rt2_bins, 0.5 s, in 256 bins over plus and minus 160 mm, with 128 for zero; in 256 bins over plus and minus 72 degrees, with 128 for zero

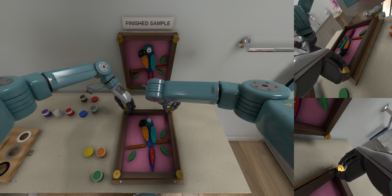R 525 -115 61, 0 0 -100, 48 -88 0, 17, tips 15 29 124, 24 62 125, 7 61 125. L 526 105 62, 1 -1 -100, 44 90 0, 17, tips 15 -30 124, 24 -63 125, 6 -61 125. Base. Head 0 49. Camera 166 0 553, 66 0 -75, 0 -100 0

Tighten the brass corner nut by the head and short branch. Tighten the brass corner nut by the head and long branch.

0 128 128 128 128 128 128 192 126 112 132 129 136 130 128 136 130 128 128 128 128 128 128 193 125 144 132 129 119 130 129 120 131 128 128 128 128 128
